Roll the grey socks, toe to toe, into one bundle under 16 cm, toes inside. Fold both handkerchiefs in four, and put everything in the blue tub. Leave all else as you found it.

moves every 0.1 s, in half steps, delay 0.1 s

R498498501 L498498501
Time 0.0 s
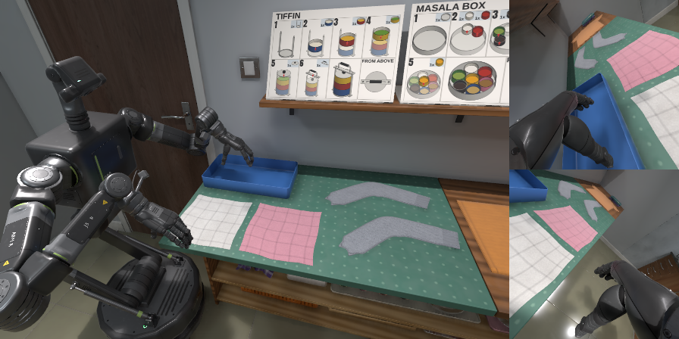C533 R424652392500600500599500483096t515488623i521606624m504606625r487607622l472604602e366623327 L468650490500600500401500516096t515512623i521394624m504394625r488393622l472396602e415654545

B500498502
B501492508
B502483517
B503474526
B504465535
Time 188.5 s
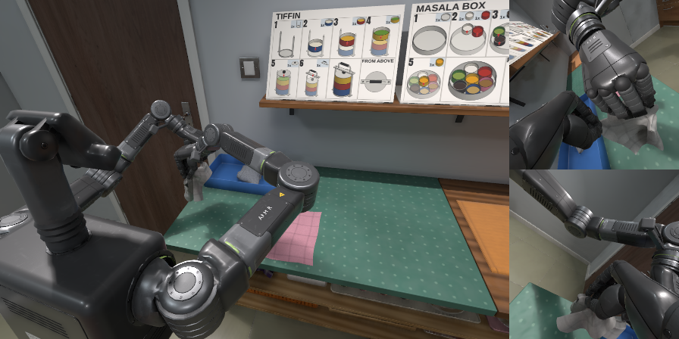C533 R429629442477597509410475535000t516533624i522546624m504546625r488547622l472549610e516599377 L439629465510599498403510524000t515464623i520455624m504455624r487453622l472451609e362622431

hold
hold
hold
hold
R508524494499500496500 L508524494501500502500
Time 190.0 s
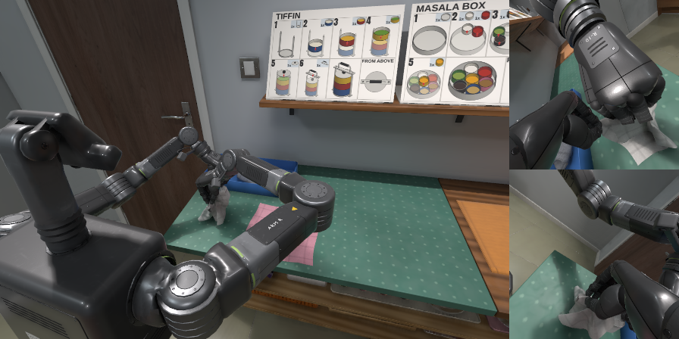C533 R447655436490599504408489536000t516533624i522546624m504546625r488547622l472549610e524607369 L457655459501600500403501524000t515464623i520455624m504455624r487453622l472451609e372632428

R513566494496500491500e497518502 L516568494501500502500
R493572500495500489500e482520517 L496572501
R482570502495498489500e477522523 L485568503
R481558503496500491500 L481560503
R485544503497500492500 L482546502
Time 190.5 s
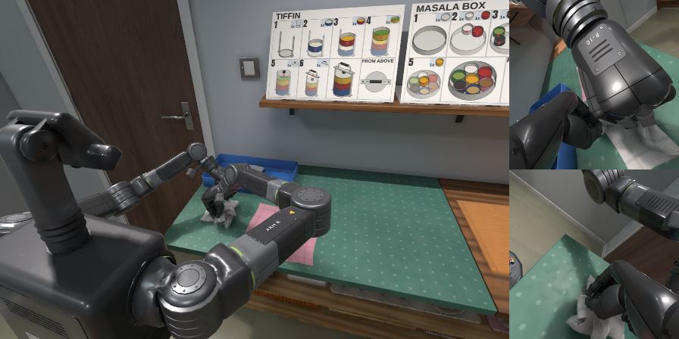C533 R448672435497600501407497536000t517533624i522546624m504546625r488547622l472549610e523612370 L459672458499600500403500524000t515464623i520455624m504455624r487453622l472451609e375638425

R489524502 L491524501
L496508498
hold
hold
hold
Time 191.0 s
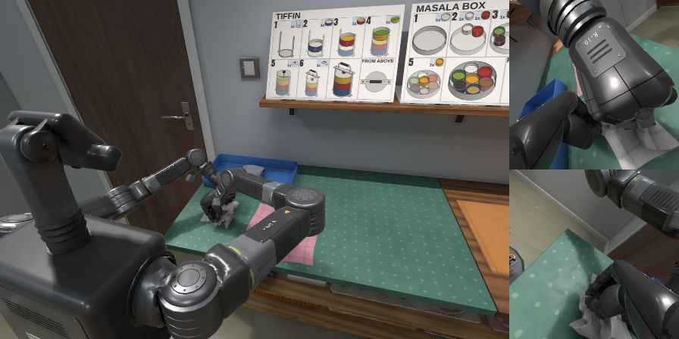C533 R447676436500600500407500536000t516533624i522546624m504546625r488547622l472549610e521614373 L457677459500600500403500524000t515464623i520455624m504455624r487453622l472451609e373642424

R499500498
L497496499
hold
hold
hold
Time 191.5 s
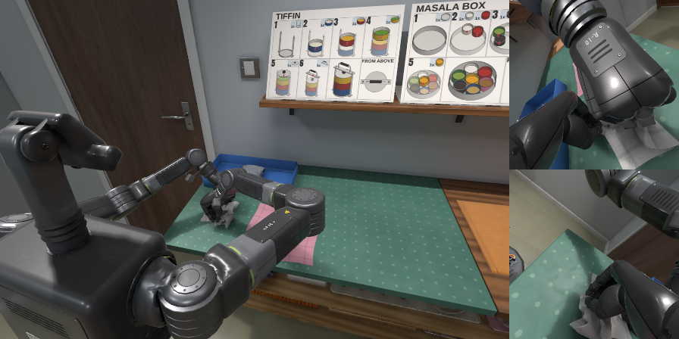C533 R447676436500600500407500536000t516533624i522546624m504546625r488547622l472549610e521614372 L457677459500600500403500524000t515464623i520455624m504455624r487453622l472451609e373642424

R499498498t500515495i498492497m500497498l500501500 Lt501488496m500502499
Rt500507497i499501500m500505500r499508501l498506501 L499496498t501496499i501497501m500494501r499492501l498493501
R499496498t499492500i500521503m499520501r499520501l498518502 L499494498t500510501i502478504m499481502r498478502l497483502
R499492498t499483501i501529503m500529503r499528500l500530500 L499490498t500521501i501468502m500472501r499471501l500471500
R499472498t499481502i500529500m500528501r500520499 L499474498t500521501i501470500r501480499
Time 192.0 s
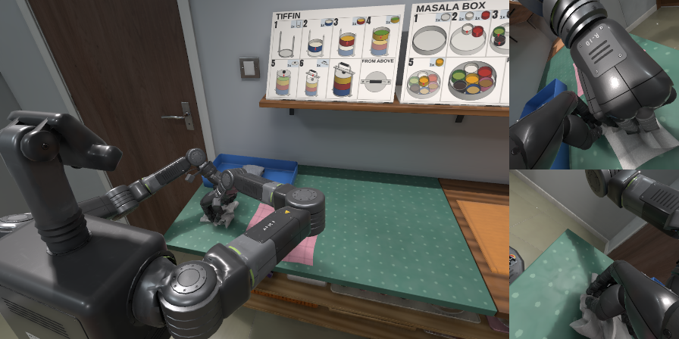C533 R447676436500600500407500536011t516531623i522556627m504557625r487560623l470561611e521614372 L457676459500600500403500524008t515468623i521445627m504443626r486439623l470439611e373642424

R504450499i499517498m501516499r501510499 L496458498499498498500m501485499r502491498l502488499
R526438502504502502500t500495500m500507498r501507499l502506499 L486456497499496498500m500491499r501494499l502494499
R549444506502502503500e525480476 L476468497500494500500
R570458509503502505500e529490468 L471484495500494500500
R579468510502500506500r500501500e528498467 L470494494500494500500
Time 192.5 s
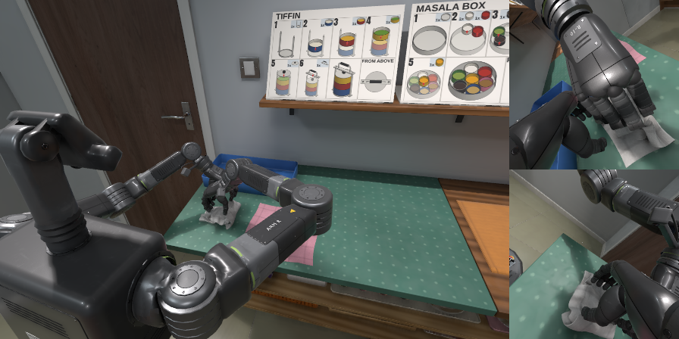C533 R453665437498600501407498537050t515515625i521579625m504580625r487579621l473582610e524610370 L454669459500600500402500521050t515486624i522421625m504421625r487421622l473419610e370640425

R583476510503502508500e529506464 L466502496500494500500
R582478511503502508500 L465504494500494500500
R580476512l498499500 L467504493500494500500
R568480508501502504500 L471502495500494500500
R552484506501502504500 L478500495500496500500
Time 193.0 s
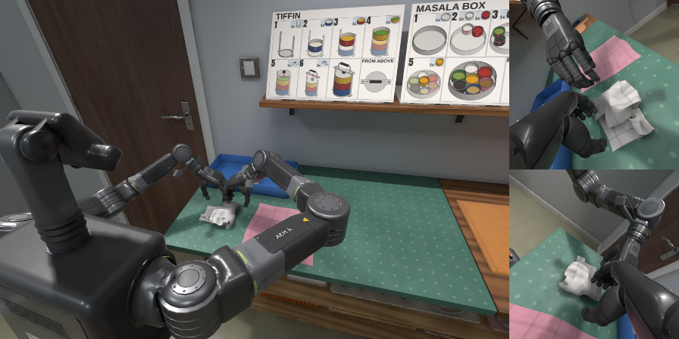C533 R473660440493600503408492538050t515514625i521579625m504580625r487580621l473582610e530611362 L447669458500600500401500516050t515486624i521421625m504421625r487420622l473418610e362643424

R541488504 L481500496500496500500
R523492502501500502500
hold
L497498499
hold
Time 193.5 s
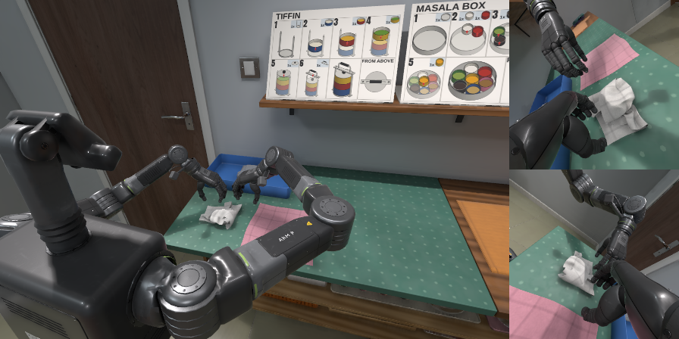C533 R480658441490599504408490538050t515514625i521579625m504580625r487580621l473581609e532612359 L444670457500600500401500514050t515486624i521421625m504421625r487420622l473418610e358644424

hold
hold
hold
R497498499
hold
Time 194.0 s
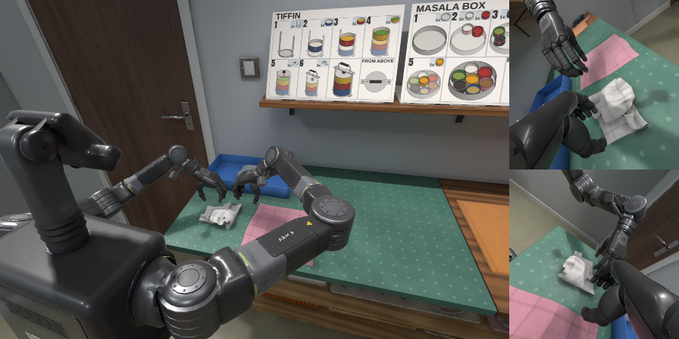C533 R480658441491599504408490538050t515514625i521579625m504580625r487580621l473581609e532612359 L444670457500600500401500514050t515486624i521421625m504421625r487420622l473418610e358644424

R497498499
hold
hold
L498498497500488500500t500494500i500505500m500504500r500505500l500503500e489498502
L496498498500476500500
